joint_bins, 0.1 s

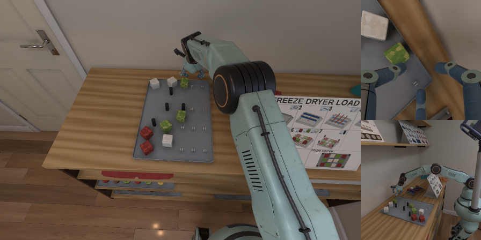R joints -23 61 49 -18 42 90, 739 269 102, 46 0 -89, 49 -83 25, 54, tips 0 -35 147, 30 17 147, -30 18 146. Torso joints 318. Base. Camera 38 222 698, 55 9 -83, 16 -99 0

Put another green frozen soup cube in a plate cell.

126 133 121 129 129 128 98 128 128 128 128 128 128 128 128 128 128 128 128 128
